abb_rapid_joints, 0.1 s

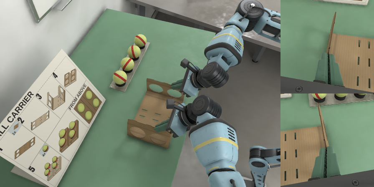R joints 128 21 -102 101 -126 87 86, 611 -97 110, 63 -21 -75, -10 -98 19, 2. L joints 121 28 -93 102 -132 82 69, 632 114 113, 67 9 -74, -8 -98 -19, 2. Torso joints 352. Base. Camera 581 549 904, 16 -58 -80, -97 -26 -1
T_ROB_R: MoveAbsJ [128.3,21.1,-101.9,101.3,-126.3,87.0,85.7], vmax, fine, tool0;
T_ROB_R: g_MoveTo 2.1;
T_ROB_L: MoveAbsJ [121.4,28.0,-93.3,102.2,-132.4,82.1,69.3], vmax, fine, tool0;
T_ROB_L: g_MoveTo 1.7;
Set_torso [351.9];
Set_base [0.0,0.0,0.0];

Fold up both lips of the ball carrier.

T_ROB_R: MoveAbsJ [128.9,20.6,-103.7,100.9,-126.1,89.4,83.4], vmax, fine, tool0;
T_ROB_R: g_MoveTo 0.0;
T_ROB_L: MoveAbsJ [122.2,27.6,-95.4,101.6,-133.3,84.4,67.0], vmax, fine, tool0;
T_ROB_L: g_MoveTo 0.1;
Set_base [0.1,-0.1,0.0];
